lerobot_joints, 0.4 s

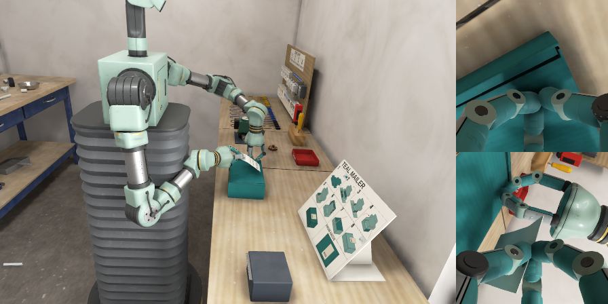R joints 3 12 -46 122 14 -42 31, 409 99 164, 67 71 -21, 30 0 95, 0, tips 0 -8 146, 6 3 146, -5 3 146. L joints 70 40 -91 98 -136 94 31, 489 208 87, 1 0 -100, 100 -2 1, 2, tips 0 15 144, 2 2 143, -9 -3 144. Torso joints 464. Base. Camera 294 -1084 721, 5 91 -42, 100 -3 6
{"right_j1.pos": 2.6, "right_j2.pos": 12.4, "right_j3.pos": -46.5, "right_j4.pos": 121.8, "right_j5.pos": 14.2, "right_j6.pos": -42.4, "right_j7.pos": 30.8, "right_grip.pos": 0, "right_thumb_x.pos": 0.0, "right_thumb_y.pos": -7.8, "right_thumb_z.pos": 146.4, "right_index_x.pos": 6.4, "right_index_y.pos": 2.8, "right_index_z.pos": 146.0, "right_middle_x.pos": -5.4, "right_middle_y.pos": 3.1, "right_middle_z.pos": 146.4, "left_j1.pos": 70.1, "left_j2.pos": 39.9, "left_j3.pos": -90.8, "left_j4.pos": 98.2, "left_j5.pos": -136.3, "left_j6.pos": 93.9, "left_j7.pos": 31.1, "left_grip.pos": 1, "left_thumb_x.pos": 0.0, "left_thumb_y.pos": 15.1, "left_thumb_z.pos": 143.5, "left_index_x.pos": 2.1, "left_index_y.pos": 1.5, "left_index_z.pos": 143.2, "left_middle_x.pos": -8.6, "left_middle_y.pos": -3.1, "left_middle_z.pos": 143.6, "t1.pos": 463.7, "forward.pos": 0.0, "left.pos": 0.0, "turn_left.pos": 0.0}

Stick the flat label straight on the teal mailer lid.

{"right_j1.pos": 1.5, "right_j2.pos": 12.6, "right_j3.pos": -46.8, "right_j4.pos": 120.5, "right_j5.pos": 10.0, "right_j6.pos": -36.7, "right_j7.pos": 27.8, "right_grip.pos": 1, "right_thumb_x.pos": 1.0, "right_thumb_y.pos": 6.6, "right_thumb_z.pos": 138.3, "right_index_x.pos": -6.6, "right_index_y.pos": -8.6, "right_index_z.pos": 136.7, "right_middle_x.pos": 6.6, "right_middle_y.pos": -6.9, "right_middle_z.pos": 137.4, "left_j1.pos": 69.8, "left_j2.pos": 39.8, "left_j3.pos": -90.9, "left_j4.pos": 98.0, "left_j5.pos": -136.1, "left_j6.pos": 93.9, "left_j7.pos": 31.0, "left_grip.pos": 0, "left_thumb_x.pos": 0.0, "left_thumb_y.pos": 11.5, "left_thumb_z.pos": 142.2, "left_index_x.pos": -6.2, "left_index_y.pos": 4.2, "left_index_z.pos": 137.9, "left_middle_x.pos": 0.4, "left_middle_y.pos": 0.3, "left_middle_z.pos": 139.0, "t1.pos": 463.6, "forward.pos": -0.1, "left.pos": 0.0, "turn_left.pos": 0.0}
